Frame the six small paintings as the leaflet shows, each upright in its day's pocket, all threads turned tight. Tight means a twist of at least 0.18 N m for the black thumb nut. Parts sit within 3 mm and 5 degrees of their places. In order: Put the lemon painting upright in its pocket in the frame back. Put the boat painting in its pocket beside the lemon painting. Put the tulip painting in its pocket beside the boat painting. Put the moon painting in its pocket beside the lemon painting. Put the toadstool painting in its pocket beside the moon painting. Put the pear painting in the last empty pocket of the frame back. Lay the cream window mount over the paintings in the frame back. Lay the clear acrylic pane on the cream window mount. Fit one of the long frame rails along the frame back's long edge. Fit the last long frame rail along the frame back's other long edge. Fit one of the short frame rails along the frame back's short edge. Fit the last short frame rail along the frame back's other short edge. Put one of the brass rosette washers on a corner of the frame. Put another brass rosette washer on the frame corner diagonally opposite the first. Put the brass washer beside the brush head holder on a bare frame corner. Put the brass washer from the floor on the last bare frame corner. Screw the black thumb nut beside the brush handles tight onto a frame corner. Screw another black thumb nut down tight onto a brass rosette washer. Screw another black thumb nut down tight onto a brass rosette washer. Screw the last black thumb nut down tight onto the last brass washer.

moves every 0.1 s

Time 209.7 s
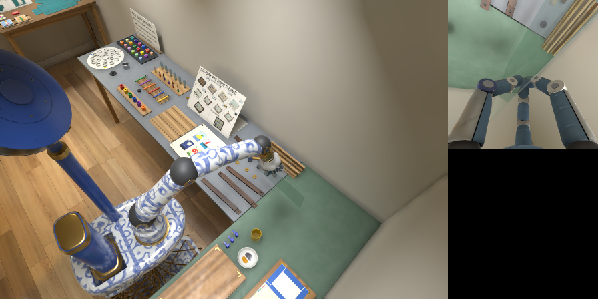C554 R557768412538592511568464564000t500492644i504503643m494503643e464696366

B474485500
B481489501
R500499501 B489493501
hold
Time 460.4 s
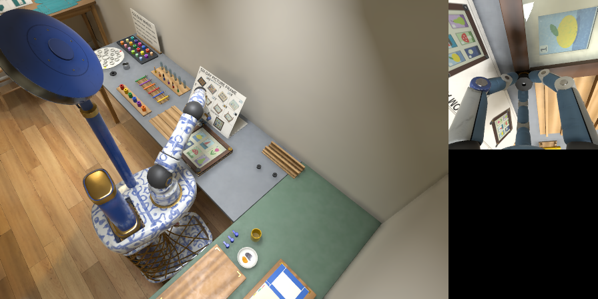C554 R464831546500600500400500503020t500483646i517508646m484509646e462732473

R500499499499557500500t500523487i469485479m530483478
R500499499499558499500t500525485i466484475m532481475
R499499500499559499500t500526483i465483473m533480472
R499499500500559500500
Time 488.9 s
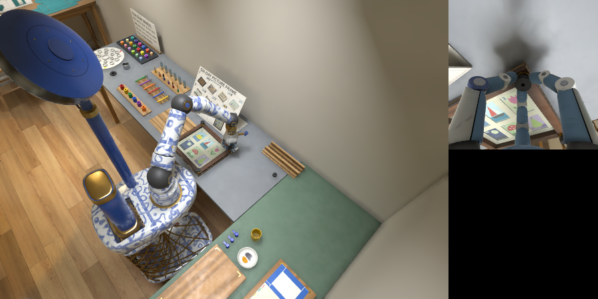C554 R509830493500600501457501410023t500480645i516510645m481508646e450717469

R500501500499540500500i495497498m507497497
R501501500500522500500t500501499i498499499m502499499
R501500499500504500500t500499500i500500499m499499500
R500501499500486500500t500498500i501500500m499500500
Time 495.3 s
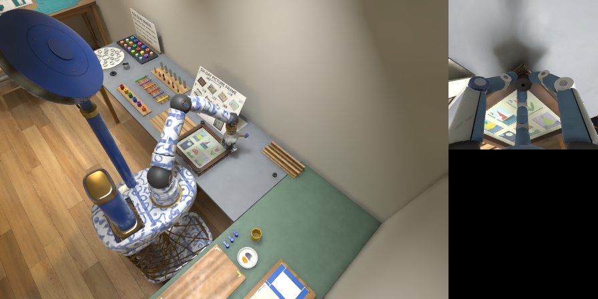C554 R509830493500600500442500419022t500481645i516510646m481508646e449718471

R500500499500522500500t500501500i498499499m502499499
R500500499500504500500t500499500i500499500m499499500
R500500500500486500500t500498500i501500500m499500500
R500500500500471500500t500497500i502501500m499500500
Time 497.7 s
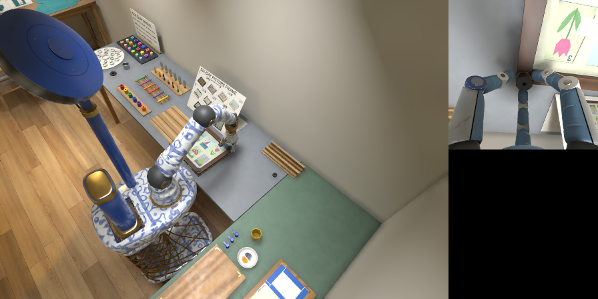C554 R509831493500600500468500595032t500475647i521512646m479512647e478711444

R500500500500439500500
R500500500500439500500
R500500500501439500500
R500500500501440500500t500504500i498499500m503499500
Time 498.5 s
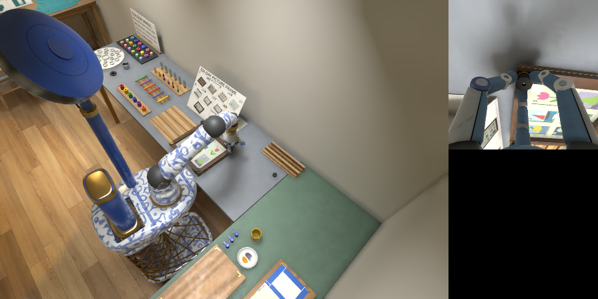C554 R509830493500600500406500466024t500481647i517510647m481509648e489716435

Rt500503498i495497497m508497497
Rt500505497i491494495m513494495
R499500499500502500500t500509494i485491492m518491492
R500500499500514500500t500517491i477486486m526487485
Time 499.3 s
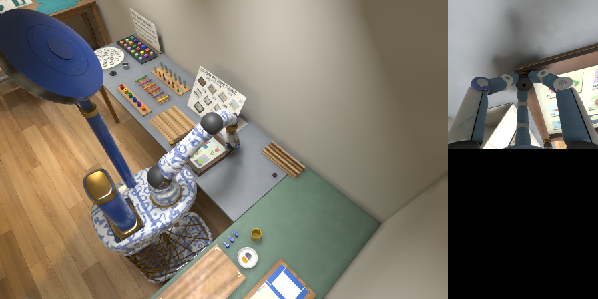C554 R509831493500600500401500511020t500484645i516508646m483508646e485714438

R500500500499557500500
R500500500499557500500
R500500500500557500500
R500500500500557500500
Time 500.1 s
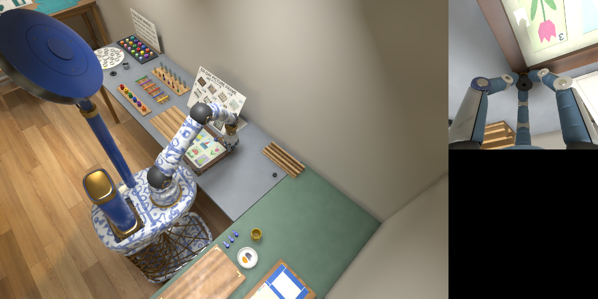C554 R509831493500600500518500598019t500484645i517507646m484509646e474710449

R501500501500557500500
R501500500499557500500i461486472
R502500501499557500500
R502500500499557500500
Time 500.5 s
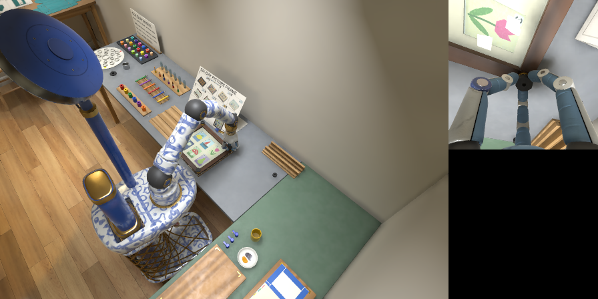C554 R508831493500600500589500545019t500483645i517507646m484508646e468710454

R502500500500555500500
R502500500500547500500i461486471
R502500500499538500500
R502500499499533500500
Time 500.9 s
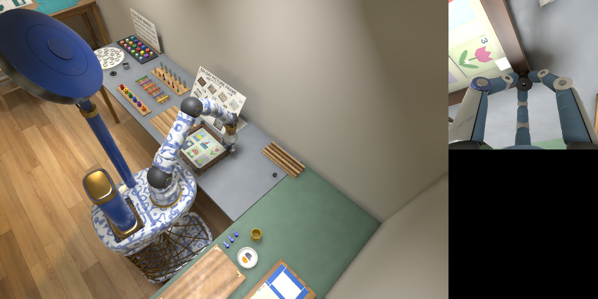C554 R508831493500600500597500478019t500483645i517508646m483508646e463711458

R502500499500532499500
R502500499500532499500
R502500499499533500500t501527483i461487471
R503500499499533501500
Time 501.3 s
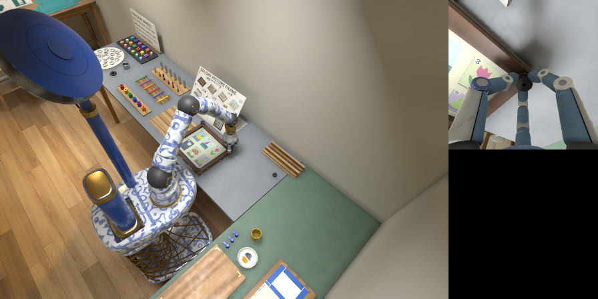C554 R508831494500600500577500436019t500484645i517508646m484509646e460712462

R503500498500532500500
R502500498500532500500e490505508
R502500498500531500500t501527483i460488471m535478471
R502500499499524500500
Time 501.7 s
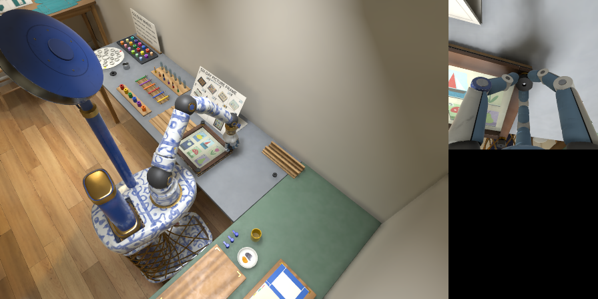C554 R508831494500600501541501409019t500484645i517507646m485510646e456714465

R502500498499517500500t501526484i459490471m533476471
R502500498500512500500
R500500500500499500500
hold
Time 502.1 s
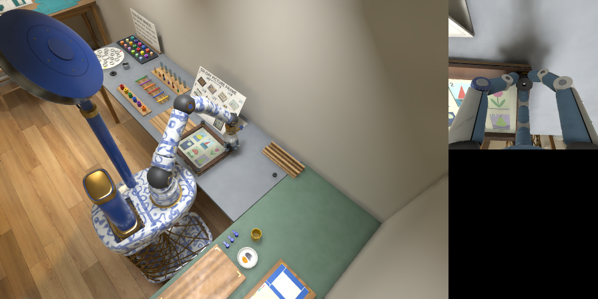C554 R508831494500600500527500404019t500484645i517507646m484510646e455715466

hold
hold
Rt501526484i459490471m534476471
Rt501522487i463487474m530480476
R500500499500499500500t500510495i484495492m514490492
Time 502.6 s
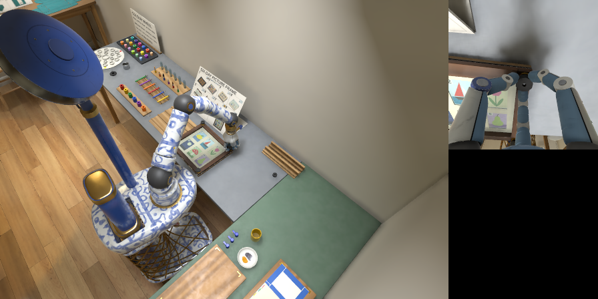C554 R508831494500600500531500405019t500484645i517508646m484509646e455715466

R500500499500498500500t500499500i500500501m500500501
R500500500500497500500t500499500i501501500m499500500
R500500500500497500500t500499500i501501500m499501500
R500500500500496500500t500499499i501502499m499501499
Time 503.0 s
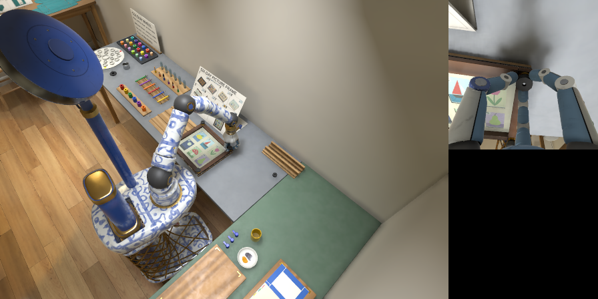C554 R508831494500600500535500406025t500481646i519508647m482511647e455714465

R500500500500496501500t500496499i503503499m496502499
R500500500500496501500t500491500i505505500m494504499
R500500500500497500500t500493501m494503500
Ri503503501m497502501
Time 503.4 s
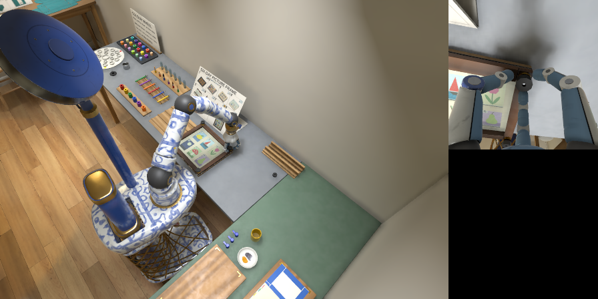C554 R508831494500600500540500408037t500474646i524513646m476514646e456714465

R500500500500499500500i501501500
Ri500501500
Rt500499501
R500499500
R500491500
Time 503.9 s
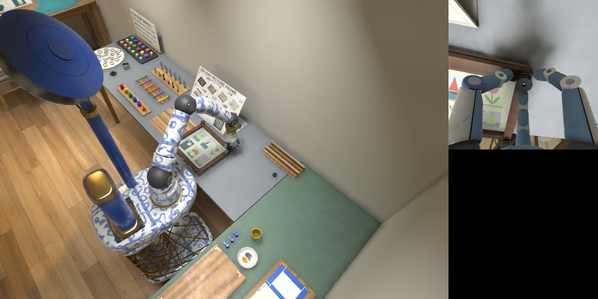C554 R508831494500600500540500409039t500472647i524514646m476514647e456714465

R501481499501498500500
R508478494501490500500
R519480487500480500500
R531488480500470500500
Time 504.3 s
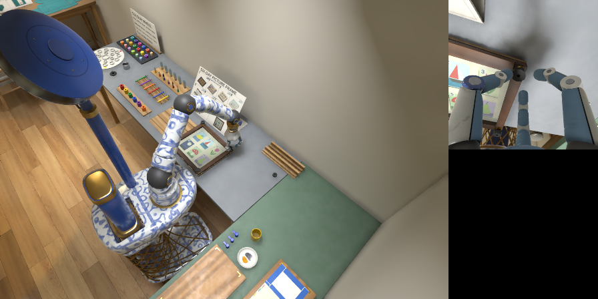C554 R512823491500600500553500415039t500472647i524514646m476514647e457710461

R540496475500464500500
R545503470500461500500
R547506470501460500500
R547508470501460499500
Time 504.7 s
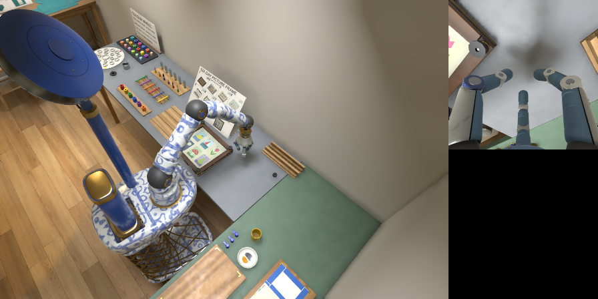C554 R527823481500600500586500449039t500472647i524514646m476514647e471712453

R546510470501459499500
R545511470501459500500
R546511470501459500500
R546511470501460499500
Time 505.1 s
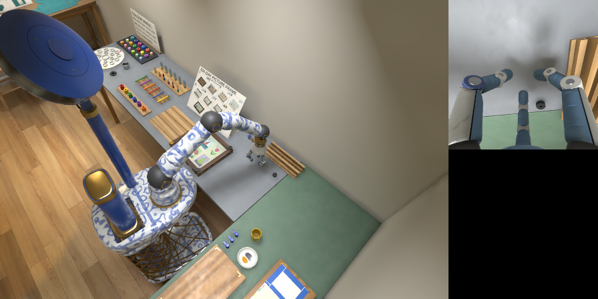C554 R547827469499600500600501506039t500472647i524514646m476514647e487720443

R545512470501460499500
R543512472501461499500
R540511474501464499500
R533508479500471499500
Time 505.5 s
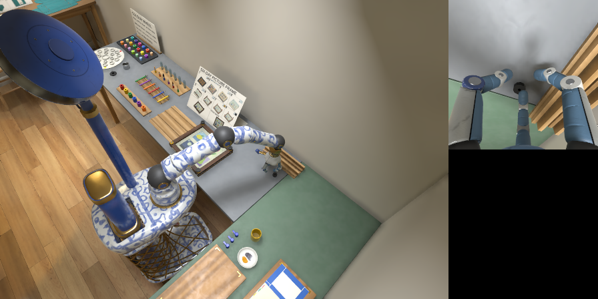C554 R567832456499600501577500563039t500472647i524514646m476514647e499733432

R524506484500479499500
R513504491500488499500
hold
R500500500500499499500
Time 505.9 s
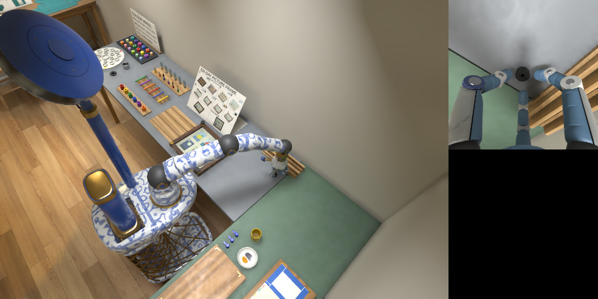C554 R574834451499600500563500578039t500472647i524514646m476514647e503740429

hold
hold
R500506499
R500512499
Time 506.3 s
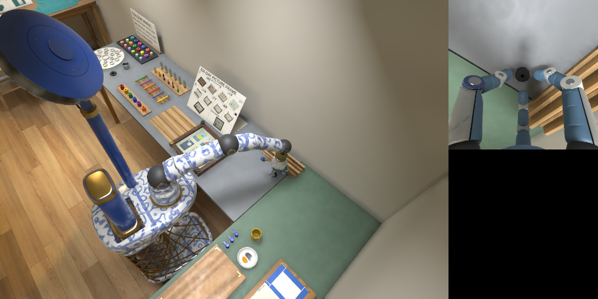C554 R574835451500600500563500578039t500472647i524514646m476514647e503740429

R500515499
R500512500
R500507500
hold
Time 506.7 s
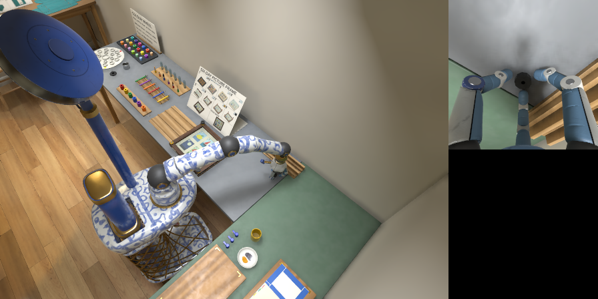C554 R574840451500600500563500578039t500472647i524514646m476514647e504743429

hold
Rt500504499i498499500m503498499
Rt500509499i493496500m508495499
Rt500513500i490494500m511494500
Ri490494500m509495500
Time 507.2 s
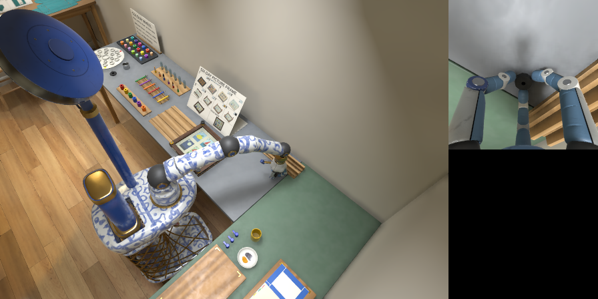C554 R574840451500600500563500578026t500480646i519511647m482511647e504743429

Rt500502499i497498498m503498498
Rt500504496i493496495m506496495
Rt500506495i491495494m509495494
Ri492495496m508496496
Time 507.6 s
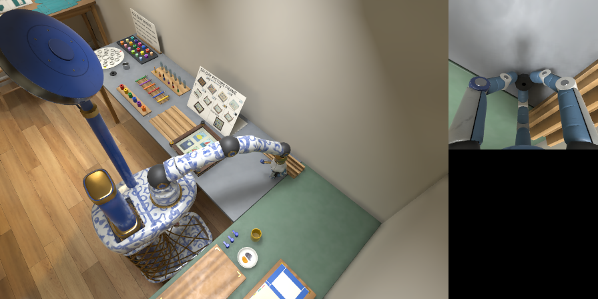C554 R574840451500600500563500578023t500481646i517510646m483509646e504743429

hold
Rt500505498
hold
R500498500
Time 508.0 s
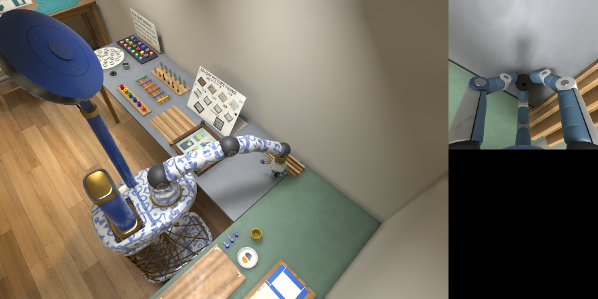C554 R574840451500600500563500578023t500481646i518510646m483510646e504743429

R500489500
R498478500
R488472504500498500500
R477472508500497500500
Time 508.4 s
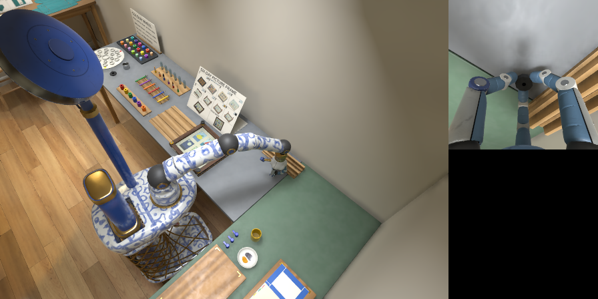C554 R572833451500600500562499578023t500481646i518510646m483510646e502736429

R464477513500496500500
R454482516500495501500
R448487518499495501500
R447490519499495501500
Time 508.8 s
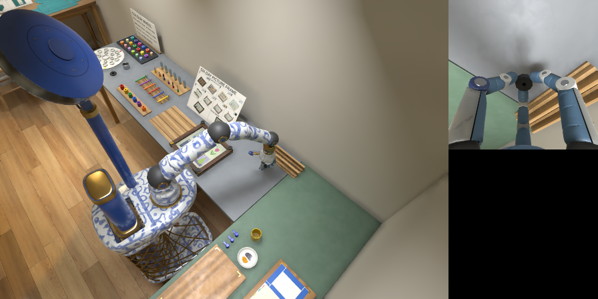C554 R555825457501600500557499582023t500481646i518510646m483510646e492718431

R446493519500495501500
R446494518500495501500
R447495518500495501500
R447497519500495501500
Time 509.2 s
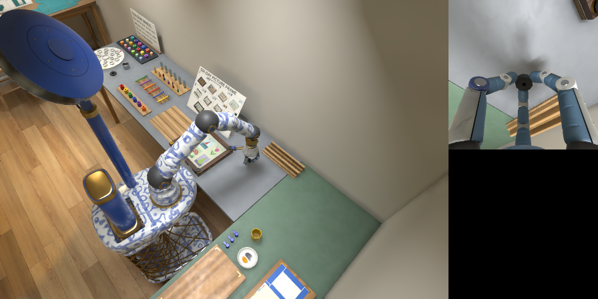C554 R535823464501600500552499586023t500481646i518510646m483510646e480706434

R447498518500495501500
R447498518499495501500
R447498519499495500500
R447498519500495500500
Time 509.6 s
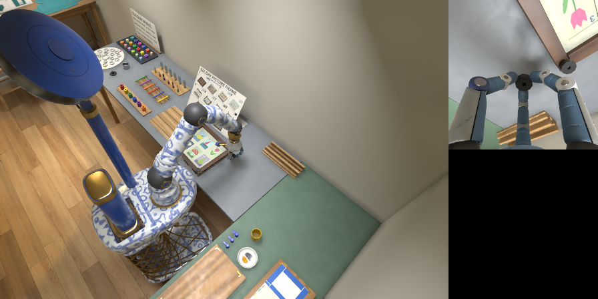C554 R513822472501600500545500589023t500481646i518510646m483510646e468699438

R447498518500495501500
R447499518500495501500
R446500518500495501500
R446499518500495501500
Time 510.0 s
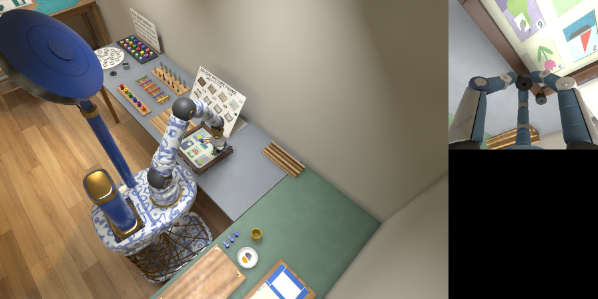C554 R487822480501600500538499593023t500481646i518510646m483510646e457695441

R447499518500495501500
R447500518500495501500
R447500519500495500500
R447500519500495500500
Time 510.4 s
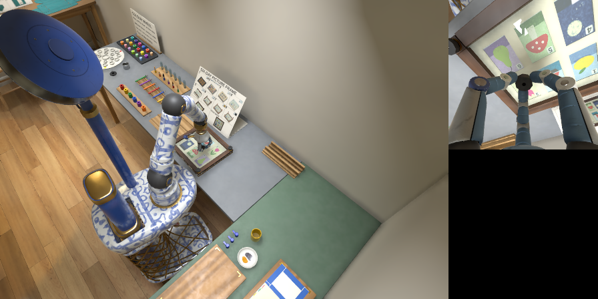C554 R468822487500600500532500595023t500481646i518510646m483510646e447693444

R447500518500495501500
R447500518500495501500e474501511
R446500518500495500500
R446500518500495500500
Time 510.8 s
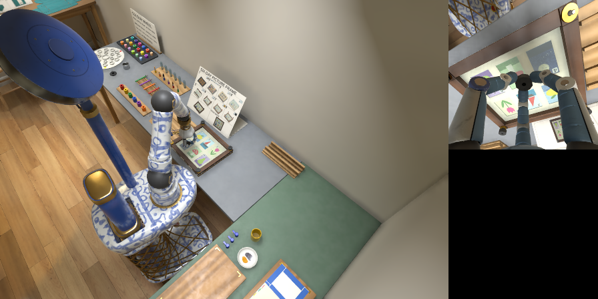C554 R446822495500600500525500597023t500481646i518510646m483510646e436693449

R448500518500495501500
R451500517500495501500t500506498i493494497m507495497
R459499514500496501500
R468499511500497500500
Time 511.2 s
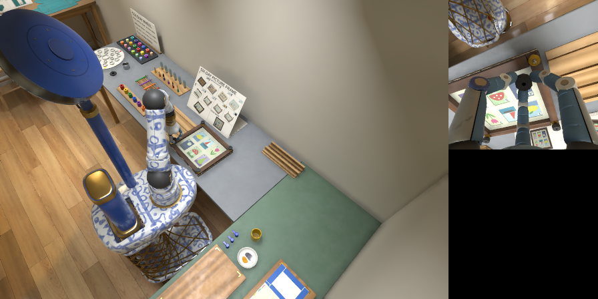C554 R422822503500600500517500598023t500481646i518510646m483509646e427695453

R481501506
R492503503
R499503501
R500501500501499501500
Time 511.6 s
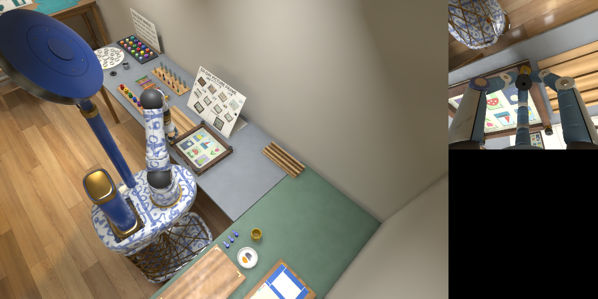C554 R417822505501600500516500599023t500481646i518509646m483509646e424697455

hold
hold
hold
hold
R500501500
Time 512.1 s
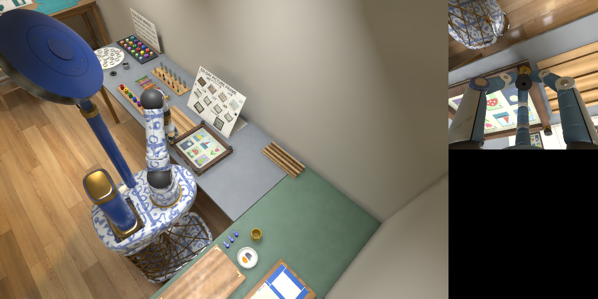C554 R417823505500600501515499599023t500481646i518509646m483509646e424697454

R501503501
R501505502
R501505502
R501505502
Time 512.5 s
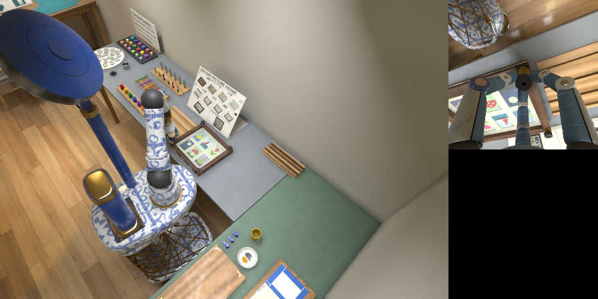C554 R417824505500600500515500599023t500481646i518509646m483509646e425698456

R501505501
R501506501
R500506500
R500505500
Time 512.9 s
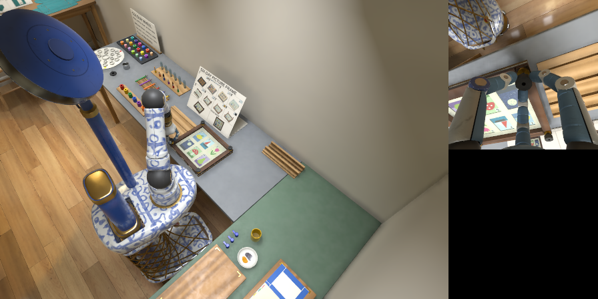C554 R418827506500600500515500599023t500481646i518509646m483509646e425699458

R500505500
R500505500t500507497i493495496m506496497
R500505500
R500506500
